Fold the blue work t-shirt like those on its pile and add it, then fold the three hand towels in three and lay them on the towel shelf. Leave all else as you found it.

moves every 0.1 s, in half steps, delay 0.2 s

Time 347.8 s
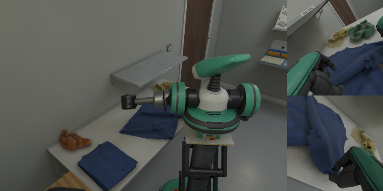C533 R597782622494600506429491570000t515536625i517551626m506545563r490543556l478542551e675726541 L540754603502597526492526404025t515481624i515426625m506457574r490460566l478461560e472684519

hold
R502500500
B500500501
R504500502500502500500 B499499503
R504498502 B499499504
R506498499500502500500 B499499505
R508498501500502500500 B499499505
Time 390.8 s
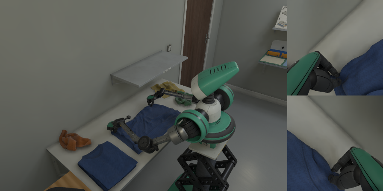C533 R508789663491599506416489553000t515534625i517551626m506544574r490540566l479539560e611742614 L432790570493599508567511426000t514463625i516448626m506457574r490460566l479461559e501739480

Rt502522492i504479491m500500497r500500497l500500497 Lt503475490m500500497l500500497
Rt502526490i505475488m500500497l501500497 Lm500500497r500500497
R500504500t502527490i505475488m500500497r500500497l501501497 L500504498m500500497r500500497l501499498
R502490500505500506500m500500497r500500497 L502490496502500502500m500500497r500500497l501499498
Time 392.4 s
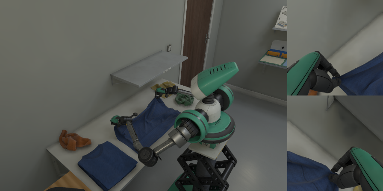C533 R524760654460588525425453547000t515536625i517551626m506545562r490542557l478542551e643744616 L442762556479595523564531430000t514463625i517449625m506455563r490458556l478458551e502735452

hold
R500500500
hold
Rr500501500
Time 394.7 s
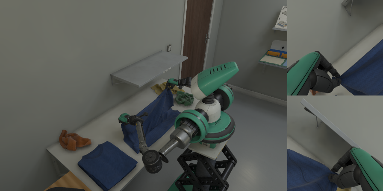C533 R547727638456585528428448545000t515536625i517551626m506545562r490543556l478542551e668723618 L459745542472591531561541433000t514463625i517449625m506455563r490457556l478458551e507716427

hold
hold
hold
hold
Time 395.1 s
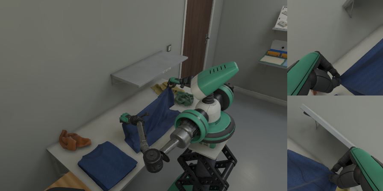C533 R549725636455585528428447545000t515536625i517551626m506545562r490543556l478542551e670721618 L461743541472591531561542433000t514463625i517449625m506455563r490457556l478458551e508712425

L500498498
hold
hold
hold
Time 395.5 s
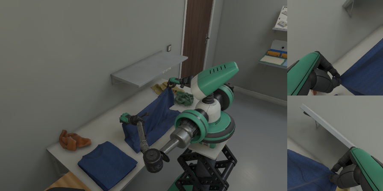C533 R549725636455585528428447545000t515536625i517551626m506545562r490543556l478542551e670721618 L461743540472591531561542433000t514463625i517449625m506455563r490457556l478458551e508712425

hold
hold
hold
hold
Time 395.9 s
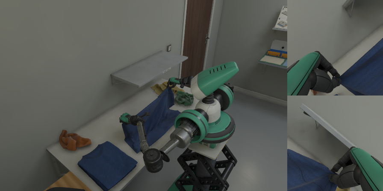C533 R549725636455585528428447545000t515536625i517551626m506545562r490543556l478542551e670721618 L461743540472591531561542433000t514463625i517449625m506455563r490457556l478458551e508712425

hold
R491510507 L491510507498500500500
R481522516502500502500 L483520514496500498500
R472532525 L474532518496500496500
R466540529 L470536523495500494500
R463546531500500502500 L468542527493500495500
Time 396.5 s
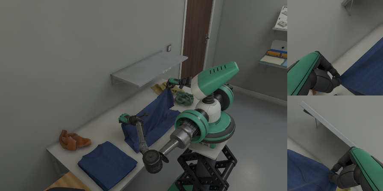C533 R546729639455584529428446545000t515536625i517551626m506545562r490543556l478542551e667725618 L458747543473592530562540432000t514463625i517449625m506455563r490457556l478458551e507719429

R459552534 L466544529492500495500
R457556538502500504500 L464548529491500493500
R455560540 L461550532491500493500
R453562540500500500500 L461552532491500493500
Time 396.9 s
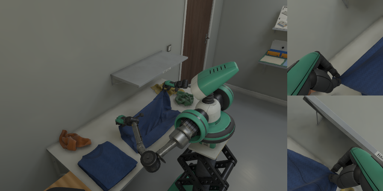C533 R538738645454584529429446545000t515536625i517551626m506545562r490543556l478542551e661732618 L452755548477594525563534430000t514463625i517449625m506455563r490457556l478458551e505727436

R451564540498500498500 L461552532492500495500
R451562538495500492500 L460550530493500495500
R453560538493500489500 L462548529493500493500
R455556536493500487500 L464546529493500493500
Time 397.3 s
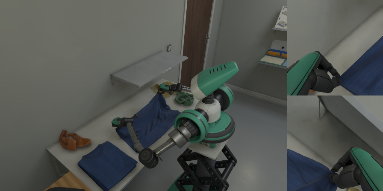C533 R527752655455585527428448545000t515536625i517551626m506545562r490543556l478542551e648742617 L443768555483597518565525428000t514463625i517449625m506455563r490457556l478458551e502736451

R457556534493500487500 L466542527493498495500
R463550531493500489500 L470538523494498497500
R466544527493500491500 L474534520494500497500
R472538523495500492500 L480528518494500497500
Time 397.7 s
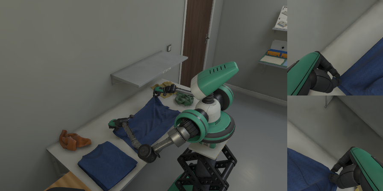C533 R518763661463590523423456547000t515536625i517551626m506545562r490543556l478542551e638743618 L436776560488598514566518427000t514463625i517449625m506455563r490457556l478458551e501738460

R478530518495500494500 L485520513496500496500
R489516511498502496500 L491512507
R496504502
hold
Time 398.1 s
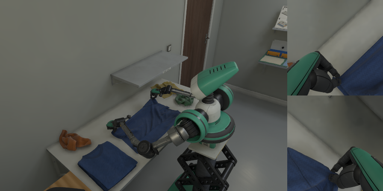C533 R513771666468593520421462549000t515536625i517551625m506545562r490543556l478542551e629743618 L432782563491599510567513427000t514463625i517449625m506455563r490457556l478458551e500739469

hold
hold
hold
hold
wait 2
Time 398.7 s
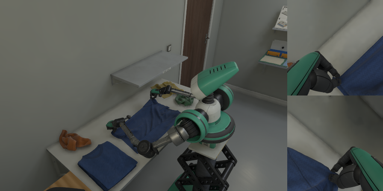C533 R513771666468593520421462549000t515536625i517551625m506545562r490543556l478542551e628743617 L432782563491599510567514427000t514463625i517449625m506455563r490457556l478458551e500739470

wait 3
R484508501 L498500498
R466518503500500502500 L493502495
R452526504502500504500 L489504493
R446526507 L485504491
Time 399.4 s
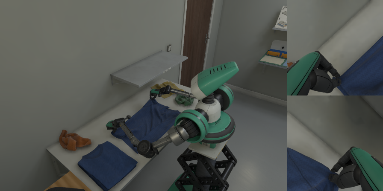C533 R511772666468593520422462549000t515536625i517551625m506545562r490543556l478542551e627743617 L432782563491599510567514427000t514463625i517449625m506455563r490457556l478458551e500739470

R448524505502500504500 L487502493
R458520504 L492502495
R478512502
R492502501
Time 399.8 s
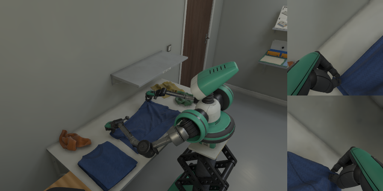C533 R500777667466592521422460549000t515536625i517551626m506545562r490543556l478542551e616744615 L429783561491599510567514427000t514463625i517449625m506455563r490457556l478458551e500738470

hold
hold
hold
hold
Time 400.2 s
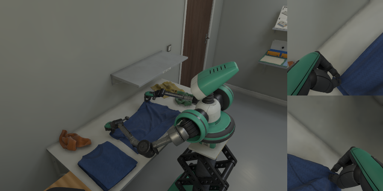C533 R498778667466591521423460549000t515536625i517551626m506545562r490543556l478542551e612744614 L429783561491599510567514427000t514463625i517449625m506455563r490457556l478458551e500738470

hold
R510492495502500502500 L504496498502500502500
R517484488502500504500 L508494495504500504500
R524478482502500504500 L509492491505500506500
R528474477502500504500 L511488489507500505500
R534472475505500506500 L513488487508500505500
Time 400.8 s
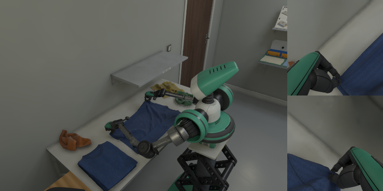C533 R500777666465591522423458548000t515536625i517551626m506545562r490543556l478542551e615745614 L430783561490599512566516427000t514463625i517449625m506455563r490457556l478458551e500739468

R538472473505500506500 L515488487509500507500
R541470468503500506500e559506505 L519488484509500507500
R545470466503500506500 L523486484509500509500e508498455
R549472464502498504500 L526488482511500509500
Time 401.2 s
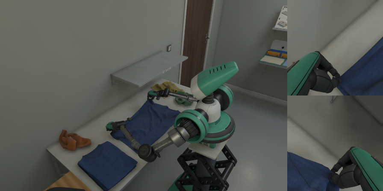C533 R506771661461589525425454547000t515536625i517551626m506545562r490543556l478542551e625748613 L432780559485597517566522428000t514463625i517449625m506455563r490457556l478458551e501740462

R551478463502498504500 L526488482511500509500
R551494463502500504500 L526496480511500509500
R549512464502500504500 L526504480511500509500
R547530464502500504500 L526514478509500509500
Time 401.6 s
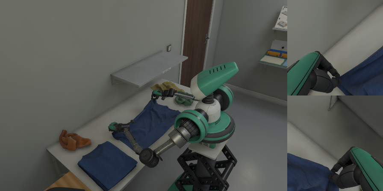C533 R518765653458587527426450546000t515536625i517551626m506545562r490543556l478542551e641749613 L437777555478594525564533430000t514463625i517449625m506455563r490457556l478458551e505740450

R545540464502500504500 L526518480509500507500
R543544466502500504500 L524522480509500507500
R541542468502500504500 L524522480509500507500
R538540471502500504500 L522520482509500507500
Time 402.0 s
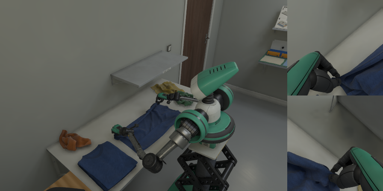C533 R527772645455585528428447545000t515536625i517551626m506545562r490543556l478542551e652752607 L443780551472591531561542433000t514463625i517449625m506455563r490457556l478458551e510742443

R536538473 L520520482509500507500
R530536475502500502500 L517518486507500505500
R526532478502500504500 L515518487505500506500
R522528482 L513514491505500506500
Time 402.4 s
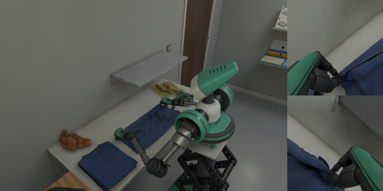C533 R534779640453583529429445544000t515536625i517551626m506545562r490543556l478542551e658755601 L446784547468588536559548435000t514463625i517449625m506455563r490457556l478458551e515745439

R519522486502500502500 L511512491504500504500
R509512491 L506506495
hold
R500500500
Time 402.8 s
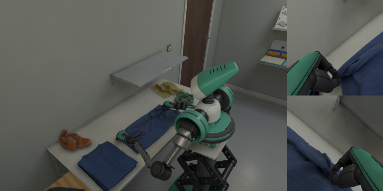C533 R539785636452582530430443543000t515536625i517551626m506545562r490543556l478542551e663757594 L449787545465585539557552437000t514463625i517449625m506455563r490457556l478458551e521749437

hold
hold
R498500502498500496500 L507500493
R494502505495500492500 L513502489498500498500
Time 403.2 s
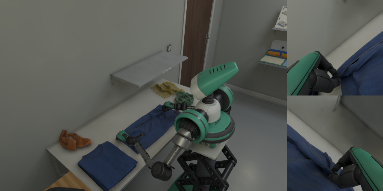C533 R539786636452582531431443543000t515536625i517551626m506545562r490543556l478542551e663757593 L449787545465585539557553437000t514463625i517449625m506455563r490457556l478458551e521749437

R494504505493500491500 L515502487496500496500
R494504505493500491500 L513500491496500496500
R496502504 L507500493
hold
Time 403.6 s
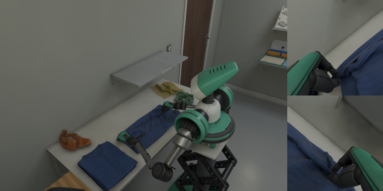C533 R538786636456585528428448545000t515536625i517551626m506545562r490543556l478542551e662756597 L452788543466586537558551436000t514463625i517449625m506455563r490457556l478458551e522748435

hold
L502500500
hold
Rt502525490 Lt503476490
Rt501517493i503484493m500499503r500499502l500499501 Lt503484493i503515493m500500502r500501502l500501501
Rt500502498i500502499m500498507r500499503l500499503 Lt501499498i500498499m500501506r500501503l501502505
Rt500491500i499514500m500500508r500498508l501497506 Lt501509500i499484501m500503509r500502508
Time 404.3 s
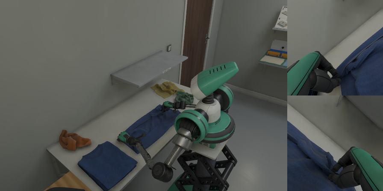C533 R538787637457586527427450546000t515536625i517551626m506545562r490543556l478542551e661755599 L452788542466587537558550436000t514463625i517449625m506455563r490457556l478458551e522747434

Rt500490500i499516500m500500509r500498507l501498507 Lt501511501i499483500m500501508r500501505l501501507
Rt500489500i499516499m500500505 Lt500511501i498485500
Rt500496500i499506500m500499503r500499503 Lt500505500i499495499r500500502
Ri499501500m500500501 Lm500499502
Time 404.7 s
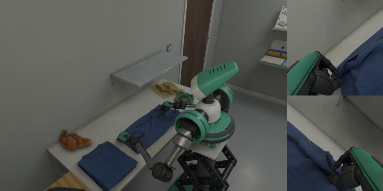C533 R538787637457586527427449546008t515530625i516562625m506544571r490541563l479539557e661755599 L452788542466587537558550436007t515469624i516437626m506458571r490459562l479461556e522747434

Rr500500501 Li500501500r500500502
Ri500498500 Lm500500501r500500502
hold
Ri500499500 Lr500501501
hold
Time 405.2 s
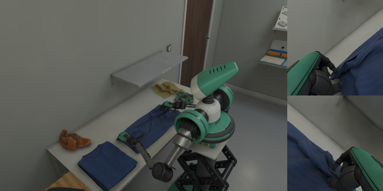C533 R538787637457586527427449546015t515526625i515567625m506544574r490540566l479539559e661755599 L452788542466587537558550436014t515473624i515432625m506457574r490459566l479461559e522747434

hold
R511484493498500498500 L503488488498500498500
R523468488497500494500 L508474477498500496500
R533454489495500492500e531454531 L515460471493500495500
R537448491493498491500 L521454470491500491500
R544440496491498485500 L526444474485498485500
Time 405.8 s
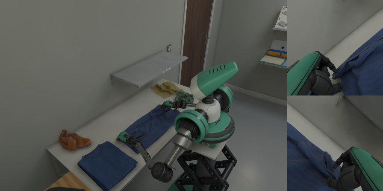C533 R540784636459587526426451546015t515526625i515568625m506544574r490540566l479539559e663753600 L453786540467587536559548435014t515474624i515432625m506457574r490460566l479461559e521744432

R546438502488498479500 L528440475480496482500
R549436510486498477500 L530436475478496480500
R552438515486498477500 L530434475478496478500
R552444521488498479500 L528436477478496480500
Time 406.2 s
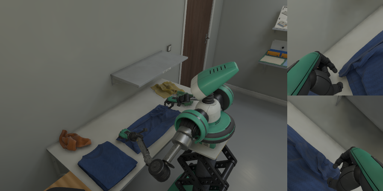C533 R550772634468592520421462548015t515526625i515567625m506544574r490540566l479539559e670738609 L459775534475593527564536432015t515474624i515432625m506457574r490460566l479461559e516730425

R548450526488498479500e520382524 L524440480480498482500
R538458525488498483500e515436507 L519448484484498483500
R530468521491498487500e510488495 L515458489487498487500
R517482513495498492500e506504495 L509476493
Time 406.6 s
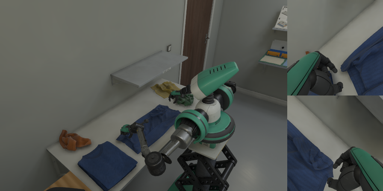C533 R561761638482598511416479550015t515526625i515567625m506544574r490540566l479539559e675713617 L465762529488599512570517430015t515474624i515432625m506457574r490460566l479461559e510715423

R507492505e504502498
Re500500500
hold
hold
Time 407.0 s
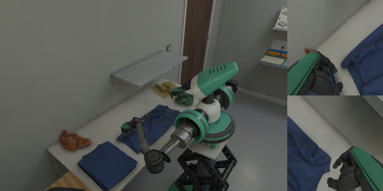C533 R565757641488599507414486549015t515526625i515567625m506544574r490540566l479539559e677712616 L467757527493600506571509430015t515474624i515432625m506457574r490460566l479461559e509712424

hold
L498500502
hold
hold
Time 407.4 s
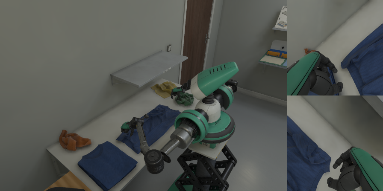C533 R565757641488599507414486549015t515526625i515567625m506544574r490540566l479539559e677712616 L467757527493600506571509430015t515474624i515432625m506457574r490460566l479461559e509712424

L498498500
hold
hold
B500499501
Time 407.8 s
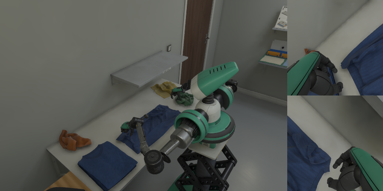C533 R565757641488599507414486549015t515526625i515567625m506544574r490540566l479539559e677712616 L467757527493600506571509430015t515474624i515432625m506457574r490460566l479461559e509714424

B498496504
B496491508
B494486513
L506496501500500500500 B492482517
L504498502 B490477521
